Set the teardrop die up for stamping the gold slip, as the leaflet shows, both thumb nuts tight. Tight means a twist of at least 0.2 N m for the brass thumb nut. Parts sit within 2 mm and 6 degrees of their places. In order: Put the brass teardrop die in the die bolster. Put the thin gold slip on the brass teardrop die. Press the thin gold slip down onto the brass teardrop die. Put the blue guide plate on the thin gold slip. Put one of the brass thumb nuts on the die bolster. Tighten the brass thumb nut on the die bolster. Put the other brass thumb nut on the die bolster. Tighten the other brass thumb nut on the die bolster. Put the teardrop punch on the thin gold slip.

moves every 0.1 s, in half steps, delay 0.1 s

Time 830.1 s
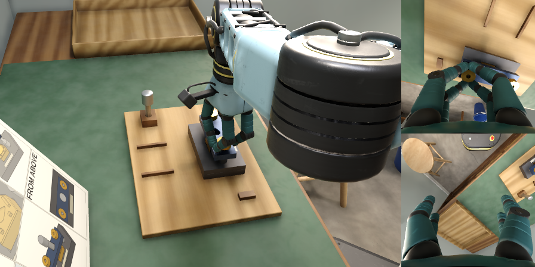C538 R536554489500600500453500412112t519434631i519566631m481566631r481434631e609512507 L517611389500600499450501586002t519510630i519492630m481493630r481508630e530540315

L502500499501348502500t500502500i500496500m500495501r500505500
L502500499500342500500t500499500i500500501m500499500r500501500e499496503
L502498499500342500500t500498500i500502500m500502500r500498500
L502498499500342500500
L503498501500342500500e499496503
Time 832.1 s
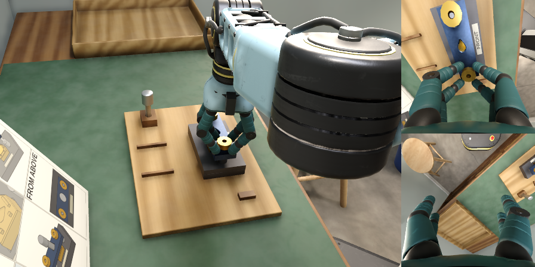C538 R536554489500600500453500412112t519434631i519566631m481566631r481434631e610512507 L517611389500600500600500510013t518515631i519485631m481485631r481515631e530539315

L503498501500342500500t500495500i500505500m500505500r500495500e499498503
L503498501500340500500
L503500501501368502500t500495500i500505500m500505500r500495500
L502498499501414502500t500495500i500505500m500505500r500495500
Lt500495500i500505500m500505500r500499500
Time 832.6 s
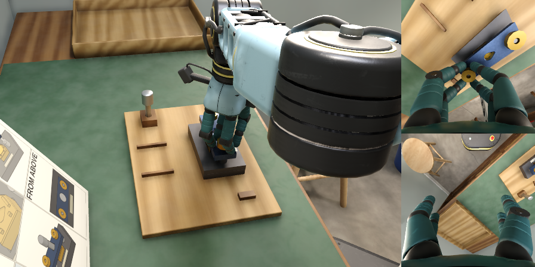C538 R536554489500600500453500412112t519434631i519566631m481566631r481434631e610512507 L517611389500600500538500592004t518510631i519490631m481490631r481510631e530539315

L502498499t500495500i500505500m500505500
Lt500496497i500505497m500506497r500494497
Lt500493496i500509495m500510495r500488495
L502500499500508500500t500493496i500510494m500510494r500488495
L502498499500548500500t500492497i500511495m500511495r500488495e498492507
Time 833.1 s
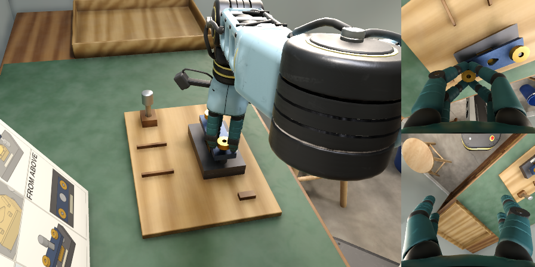C538 R536554489500600500453500412112t519434631i519566631m481566631r481434631e609512507 L517611389500600500521500598000t519507631i519494631m481494631r481508631e530539315

L502498499500596500500m500510495
L502498499500634500500
L502498499500652500500t500492496i500512494m500511494r500487494
L502498499500658500500i500514493m500513493r500485493e499500503
L502498499500658500500t500490495i500515492m500514492r500484492
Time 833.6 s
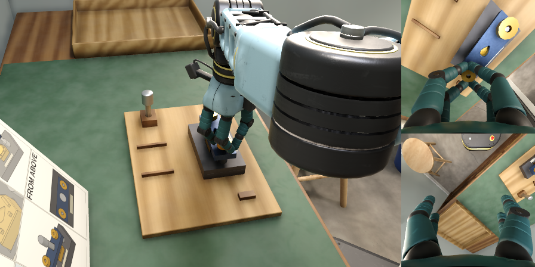C538 R536554489500600500453500412112t519434631i519566631m481566631r481434631e609512507 L517611389500600500574500568000t519505631i519494631m481495630r481507631e530539315

L502498499500658500500m500513493
L502498499500658500500m500512494e499498503
L502498499500660500500
L504498499500660500500
L504498499500660500500
